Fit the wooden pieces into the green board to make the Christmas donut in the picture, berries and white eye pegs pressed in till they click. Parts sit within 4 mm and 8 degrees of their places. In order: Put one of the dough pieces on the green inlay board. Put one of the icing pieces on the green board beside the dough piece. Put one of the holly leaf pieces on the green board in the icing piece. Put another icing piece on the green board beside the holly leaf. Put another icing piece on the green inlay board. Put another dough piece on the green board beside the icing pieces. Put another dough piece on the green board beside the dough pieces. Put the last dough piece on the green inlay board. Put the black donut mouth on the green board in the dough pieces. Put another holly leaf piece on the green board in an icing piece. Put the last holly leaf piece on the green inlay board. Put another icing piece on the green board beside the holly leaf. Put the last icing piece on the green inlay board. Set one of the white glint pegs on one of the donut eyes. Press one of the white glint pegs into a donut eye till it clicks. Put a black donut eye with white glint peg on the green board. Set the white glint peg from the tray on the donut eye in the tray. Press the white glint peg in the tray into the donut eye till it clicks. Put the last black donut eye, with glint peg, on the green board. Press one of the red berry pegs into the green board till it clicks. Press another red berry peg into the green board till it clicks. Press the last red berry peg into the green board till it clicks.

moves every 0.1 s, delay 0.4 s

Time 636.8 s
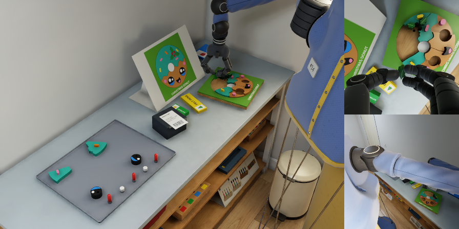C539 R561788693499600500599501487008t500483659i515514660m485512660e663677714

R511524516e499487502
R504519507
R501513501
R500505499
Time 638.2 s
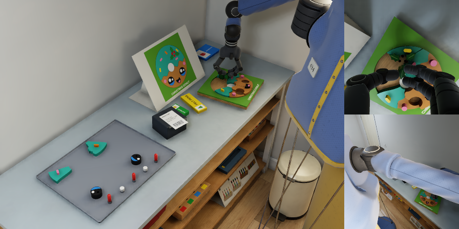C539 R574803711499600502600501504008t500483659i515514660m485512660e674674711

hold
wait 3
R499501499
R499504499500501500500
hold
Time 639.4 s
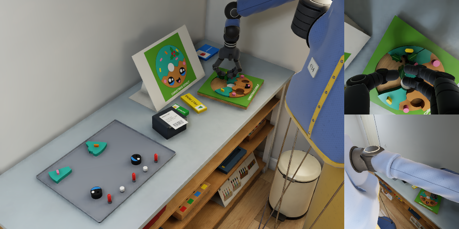C539 R573805711499600502600501503008t500483659i515514660m485512660e673674711

hold
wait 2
R500500499
R501502499
R501503499
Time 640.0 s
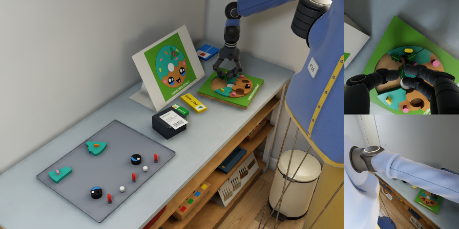C539 R574805711499600502600501503008t500483659i515514660m485512660e673674711

R500503499
Re498506500
Rt500505497m500497500
hold
hold
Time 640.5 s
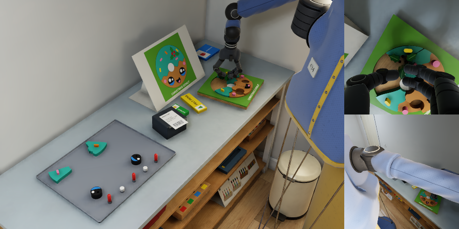C539 R574806711499600502600501503008t500483659i515514660m485512660e673674711

R500503499
R500506499
R501506498
R502504498
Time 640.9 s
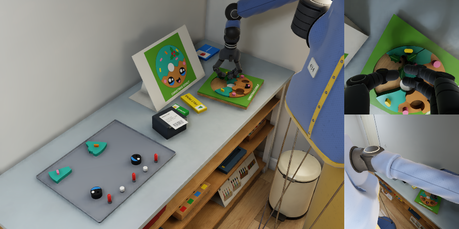C539 R574806711499600502600501503008t500483659i515514660m485512661e673675711

hold
hold
hold
Rt500503498i500498499m500499499
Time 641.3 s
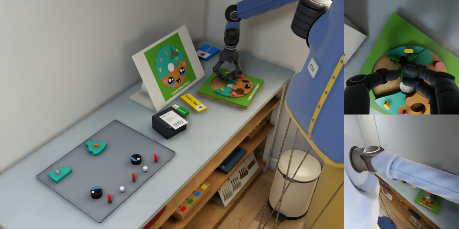C539 R574809711499600502600501503008t500483659i515514661m485512661e673676711

Rt500500501i500499500m500501500
Rt500498500i500502500m500502500
Rt500497500i500503500m500503500
Rt500496500i500505500m500506500
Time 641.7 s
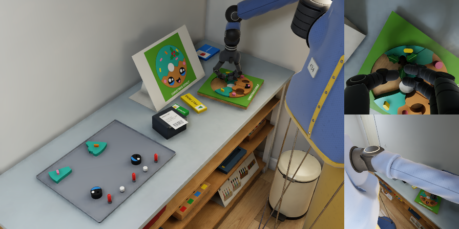C539 R575809711499600502600501503008t500483658i515514661m485512661e673676711

Rt500498500
hold
Ri500502500
R500496499
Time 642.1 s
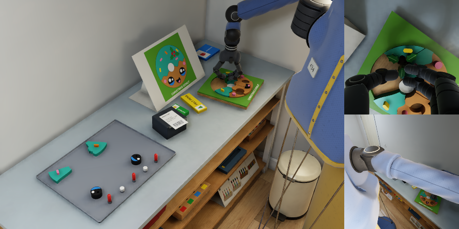C539 R575809711499600502600501503013t500480659i515516661m485515661e673676711

R500491499
R498484498m500500499e501498500
R495477495i500499500e502498500
R487474489t500502499i500498499m500498498
R477473480500501500500t500504499i500497499m500496499
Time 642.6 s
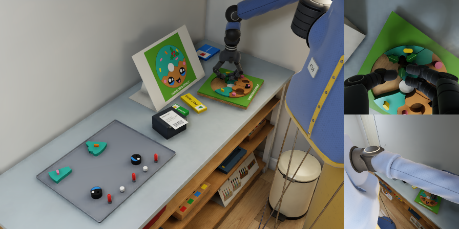C539 R575808711499600502600501503017t500479659i515519660m485519661e673675711

R464476470499505499500t500501500i500499500m500499500e464498513
R455482462499511499500t500502499i500498499m500498499e451502515
R449488457500514499500t500499500i500500501m500501500e439503516
R447492455500514499500e430502514
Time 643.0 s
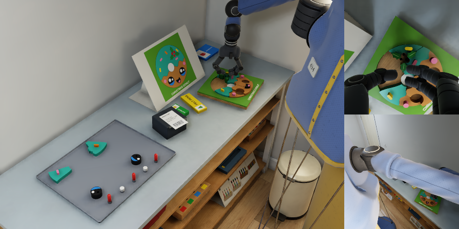C539 R571799708498600502600502503015t500480658i515518660m485518660e671673712

R447496455499513499500t500499501e426501511
R448497455499512499500m500501501e424495508
R449499455499512500500e422492503
R448498455500512500500i500500499e420489499
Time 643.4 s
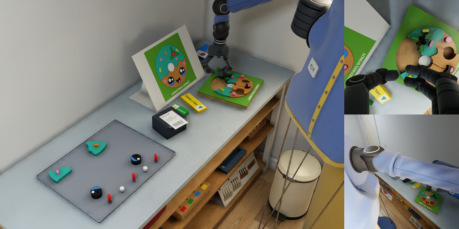C539 R552793693499600502599501487012t500482658i515517660m485516659e648673718

R449498455500511500500e422486495
R449498455499511500500e423485490
R449498456499511500500
R449499456499511500500
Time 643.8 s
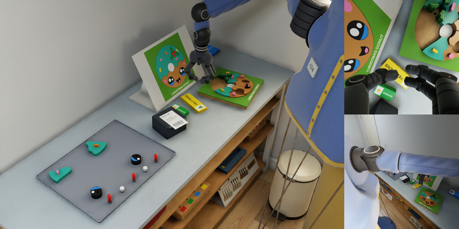C539 R530792674501600501595500469014t500481658i515518661m485517660e614670720

R449498455499512501500
R450498455499512501500
R450498455499511500500
R449498456500511500500e435485464
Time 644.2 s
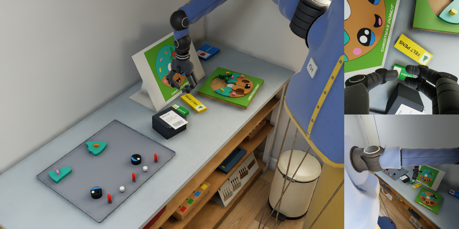C539 R507792656502600501589499454014t500481659i515517660m485517660e580663714

R449498456500511501500e438487461
R448497455500511501500e442491459
R450499455499512501500e448498459
R449497456499512501500e451499457
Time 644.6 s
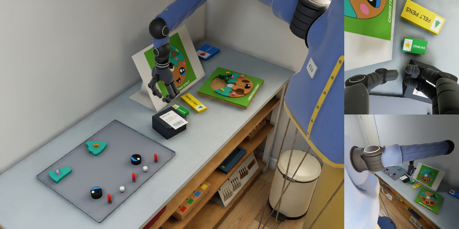C539 R485792637502600500579498439014t500481659i515517660m485517660e551658701

R449498456499511501500e454502456
R449499456500511501500e456504454
R449501455500513501500e458508452
R449503455500514501500e460511449
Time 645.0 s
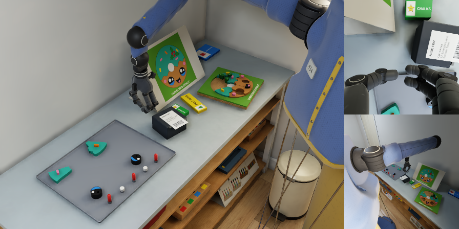C539 R463792619502600499568498427014t500481659i515517660m485517660e528655683

R452508457499513501500e464514450
R455513460499511501500e467517449
R465520469500508501500e475520455
R475523477
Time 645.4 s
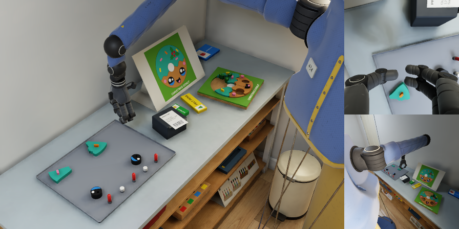C539 R441793601502600499554498416014t500481659i515517660m485517660e510657662

R487523488
R494518494
R499511499
R501504500
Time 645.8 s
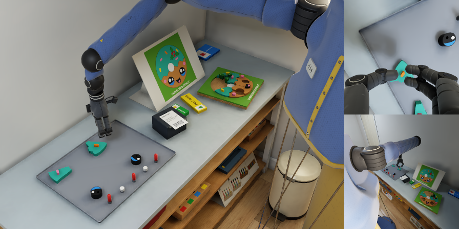C539 R423800585502600498541497409014t500481659i515517660m485517660e498664643

hold
hold
hold
hold
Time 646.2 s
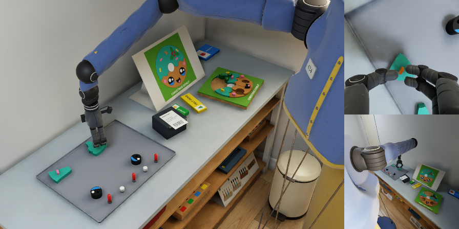C539 R419807583502600498541497409014t500481659i515517660m485517660e497668640

hold
R503498500
hold
hold
hold
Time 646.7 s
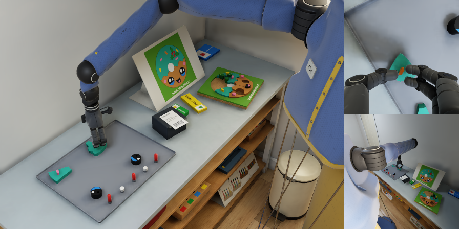C539 R420808583501600498541498409014t500481659i515517660m485517660e497668640

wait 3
R502503500
R502508500
R502510500
R502508499
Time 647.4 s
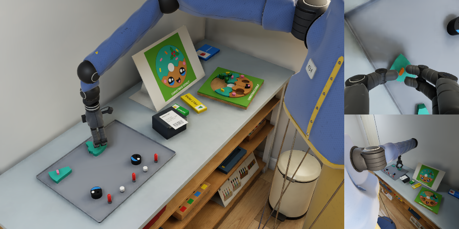C539 R420807583501600498541498409014t500481659i515517660m485517660e497668641

R502507499
R501506499
R501504499
hold
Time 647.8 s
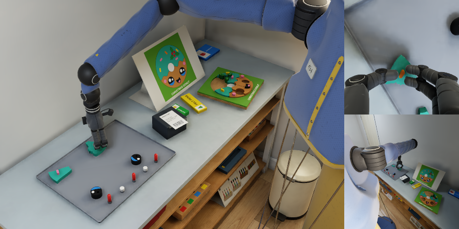C539 R420811584501600498541498409014t500481659i515517660m485517660e497670640

hold
Rt500504500i500496500m500496500
Rt500505500i500495500m500495500
Rt500505500m500495500
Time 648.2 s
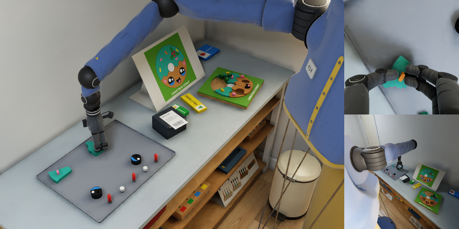C539 R420814583501600498541498409014t500481659i515517660m485517660e497672639

Rt500504500i500495500m500495500
Rt500503500i500495500m500495500
Rt500503500i500495500m500500499
Rt500499500i500501500m500499499
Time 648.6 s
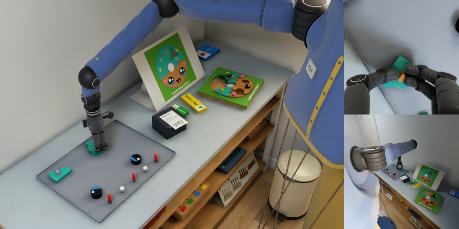C539 R420814583501600498541498409007t500485659i515514660m485514660e497672639

Rt500502498i500500499m500497498
Rt500504497i500498498m500494497
Rt500506497i500496498m500493497
Rt500505497
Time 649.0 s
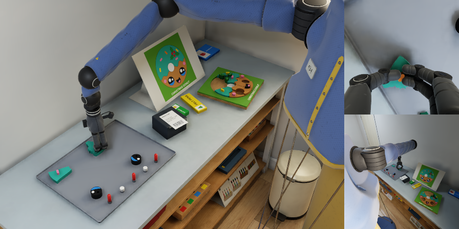C539 R420814583501600498541498409001t500487659i515509660m485512661e497672639

R501495499t500506497i500497499m500492497
R501491499t500506496
R501487500
R502486500t500507496i500499500
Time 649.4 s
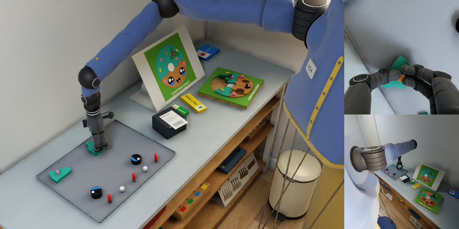C539 R420814583501600498541498409000t500488659i515507658m485512661e497672639

R502485499e499492498
R501486499e498494497
R501490499
hold
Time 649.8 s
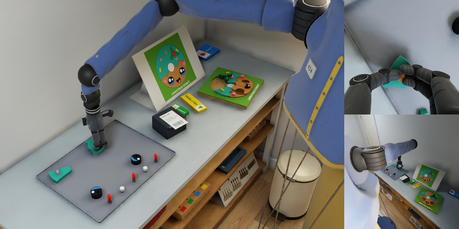C539 R420810584501600498541498409000t500488659i515505658m485512661e497670641

hold
hold
R502491500
R504482502500499500500
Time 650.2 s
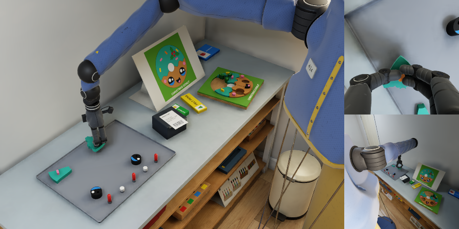C539 R420807583501600498541498409000t500488659i515505658m485512661e497667641

R509472507
R516468513500501500500
R524470520500508500500
R530476526500515499500m500491496e520491535
R534482529500523499500e524495538
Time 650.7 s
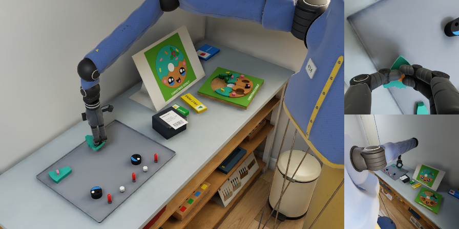C539 R421803584501600498542498409000t500488659i515505658m485512661e499664645

R537487531500530499500e528500541
R542491535500534499500e533504545
R545493539500534499500e538505546
R549495542500533499500
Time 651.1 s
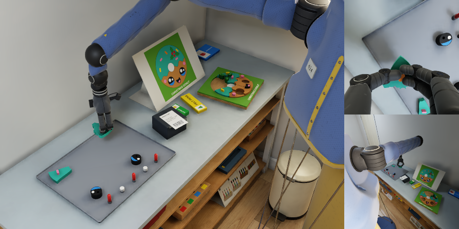C539 R431792593500600498528498404000t500488659i515505658m485512661e508659661

R551498544500533499500
R551499544500533499500
R552499545500533499500e553503542
R552499544500532499500e555501539
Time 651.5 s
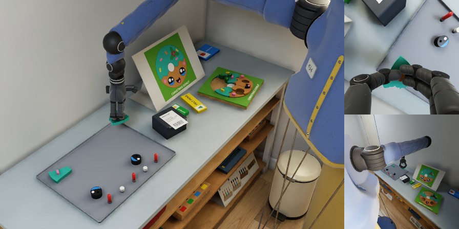C539 R449789609499600498480497402000t500488659i515505658m485512661e525660681

R551498544500532499500e557503536
R552498544500532499500e560504534
R551498544500532500500
R551499544500532500500
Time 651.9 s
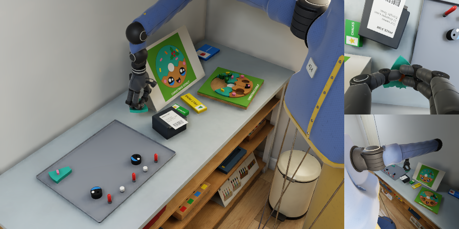C539 R470789628498600498437497422000t500488659i515505658m485512661e548662699

R551499545500532499500
R551498544500532499500
R551498544500532499500e568503516
R552498544500532500500e571505513
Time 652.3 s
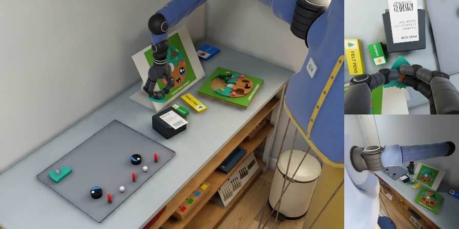C539 R492789646497600499409497460000t500488659i515505658m485512661e575663712

R552499545500533500500e573504510
R552499545500533500500e569501505
R551499544500532499500e568501502
R549500543501533499500e564503499
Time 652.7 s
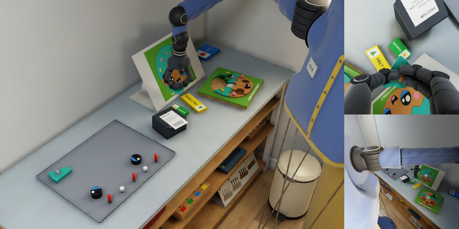C539 R513789665497600499400497505000t500488659i515505658m485512661e605664720

R547501540501534500500e560501496
R543503536501533500500e552502494
R538505533500532500500e543502493
R533508529500527499500e535502494
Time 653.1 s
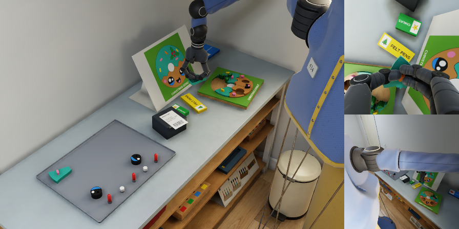C539 R534789684497600500414497551000t500488659i515505658m485512661e634665721

R531512526501520499500e529504494
R525517522501511500500
R520521517
R512519510
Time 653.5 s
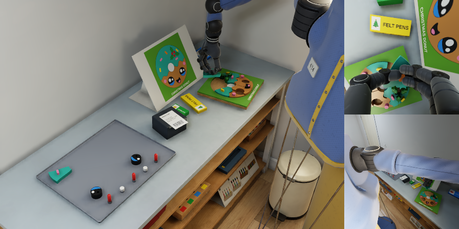C539 R552791700497600502447497585000t500488659i515505658m485512661e654666718

R506514503m500490495
R501507500
hold
hold
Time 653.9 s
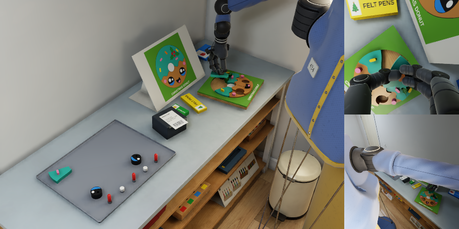C539 R562799709498600502460497591000t500488659i515505658m485512661e661667716

hold
hold
hold
R499499498
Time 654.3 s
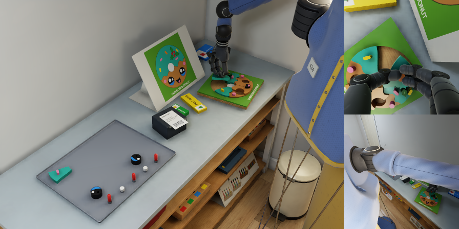C539 R562802709498600503459497591000t500488659i515505658m485512661e660667716

R498499498
hold
hold
hold
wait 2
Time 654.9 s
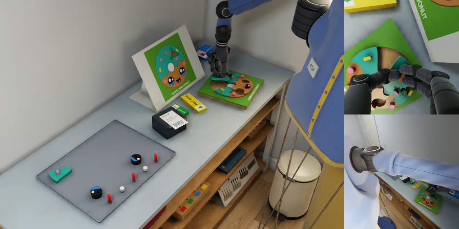C539 R562802709498600503459497591000t500488659i515505658m485512661e660667716

hold
R499501498
R498503498500499500500
R498502498e496504501
Re497505500
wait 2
R500501498
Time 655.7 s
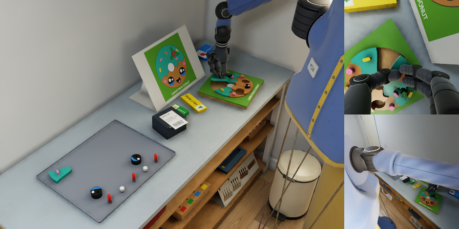C539 R561803709498600502459497591000t500488659i515505658m485512661e659667716

R500502498
R500503499
R500504499
R500505499
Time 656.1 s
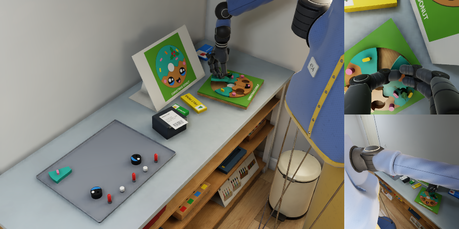C539 R561804708498600502459497591000t500488659i515505658m485512661e659668716

R500505498
R500505499t500506497m500490494
R500505499
R500505499
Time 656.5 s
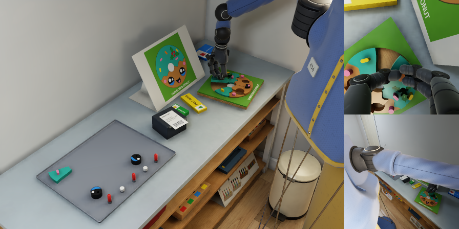C539 R561806708498600502459497591000t500488659i515505658m485512661e658668717

R500505499
hold
hold
hold
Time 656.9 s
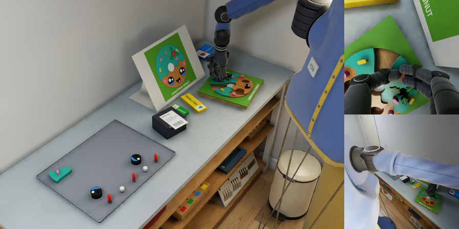C539 R561809708498600502458497591000t500488659i515505658m485512661e656669717

hold
R501500499
R501501499
R500501500
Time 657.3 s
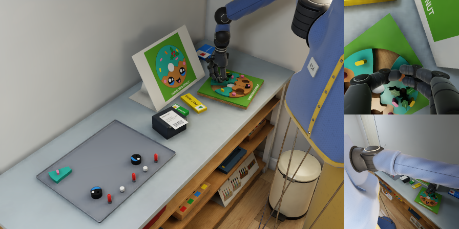C539 R561810708498600502459497591000t500488659i515505658m485512661e656669717

R500501500
R501500499500501499500
hold
hold
